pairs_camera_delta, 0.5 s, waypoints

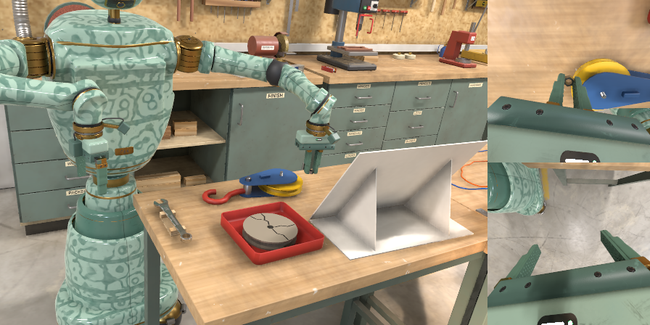R -380 45 1110, -8 92 39, 66 35 -67, 110. L 208 21 1368, -8 92 39, -97 2 -23, 16. Base. Camera 622, 8 -91 -40

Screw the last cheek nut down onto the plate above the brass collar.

R: position x=+0 y=+0 z=+0 | L: position x=-49 y=-15 z=+2 rotation rx=+5.2 ry=-57.2 rz=-24.5 grip=-16 | base forward=+0 left=+0 turn_left=+0.0
